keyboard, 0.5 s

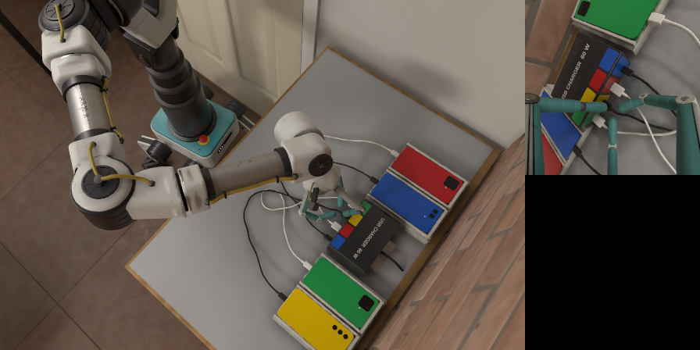R 135 948 256, 38 87 -32, -66 50 55, 20, tips 0 -17 168, 14 8 168, -15 8 167. Camera 955, -6 93 36, 100 6 0

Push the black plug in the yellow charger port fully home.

> a17 r52 w36 i1 x1 thumb 0 1 0
